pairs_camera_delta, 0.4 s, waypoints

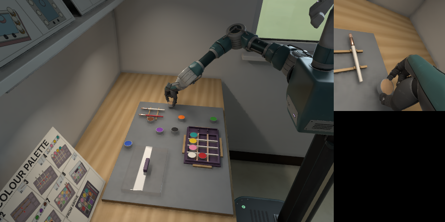R 21 -48 1376, -1 82 58, -61 -46 64, 18, tips 15 23 124, 15 68 125, 6 44 67, -9 40 60, -21 40 54. Base. Camera 798, 1 -82 -57

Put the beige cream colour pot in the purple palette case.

position x=+23 y=+9 z=-66 rotation rx=-0.5 ry=+0.0 rz=+0.0 grip=-15 thumb thumb_x=+1 thumb_y=+18 thumb_z=-5 index index_x=+3 index_y=-16 index_z=-5 middle middle_x=+0 middle_y=+1 middle_z=-4 ring ring_x=+0 ring_y=+1 ring_z=-2 little little_x=+0 little_y=+1 little_z=-3 | base forward=+0 left=+0 turn_left=+0.0
